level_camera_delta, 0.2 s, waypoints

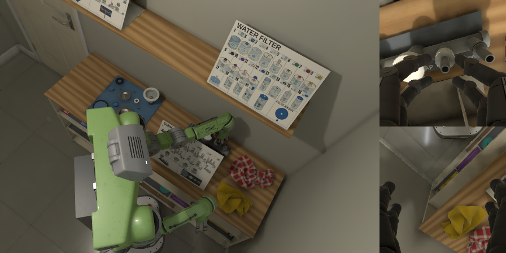R 220 1524 280, 0 100 0, -20 0 98, 126, tips 18 -74 147, 18 74 147, -18 74 147, -18 -74 147. L 374 1641 786, 0 100 0, 64 0 -77, 31, tips 18 23 146, 18 -23 147, -18 -23 146, -18 23 147. Base. Camera 1775, 10 88 46, 99 -12 0

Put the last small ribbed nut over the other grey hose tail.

R500500500i500500500m500500500 L477479513500497500501t500500500i500500500m500500500r500500499 B500500500
